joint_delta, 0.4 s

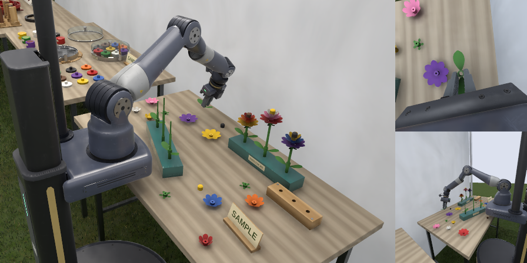R joints -16 70 51 28 59 81, 627 254 69, -7 39 -92, 98 19 1, 15. Torso joints 550. Base. Camera -359 -1013 876, 52 69 -51, 82 -57 6

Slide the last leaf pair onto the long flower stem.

R528342725518450442497 B500500500
